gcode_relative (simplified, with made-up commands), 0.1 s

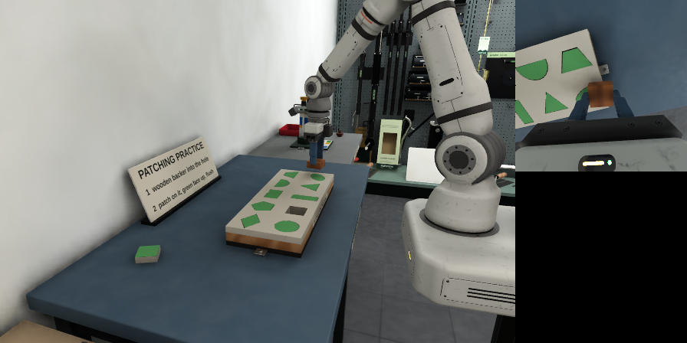R 425 -239 97, 0 -1 -100, -24 -97 1, 44. Base. Camera 294 863 420, 27 -91 -32, -96 -28 -1

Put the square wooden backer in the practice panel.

G91 G1 X1.0 Y23.1 Z0.3 A0.0 B0.0 C0.8 S40.2
